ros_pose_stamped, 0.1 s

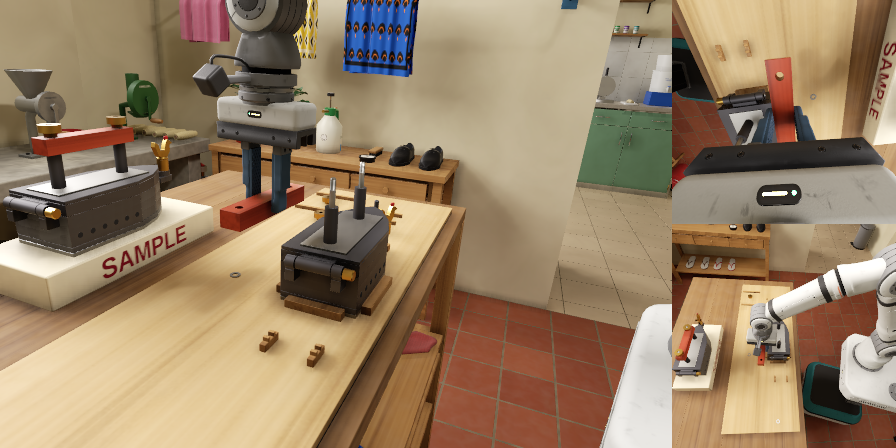R 575 153 969, 1 0 -100, 98 22 1, 27. Camera 175 529 1139, 57 -75 -34, -78 -62 5
pose: {position: {x: 0.5753, y: 0.1533, z: 0.9692}, orientation: {x: 0.625, y: 0.781, z: 0.004, w: 0.002}}
gripper: {position: 0.0273}

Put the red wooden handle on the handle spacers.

pose: {position: {x: 0.5606, y: 0.1209, z: 1.0012}, orientation: {x: 0.618, y: 0.786, z: -0.001, w: 0.002}}
gripper: {position: 0.0235}
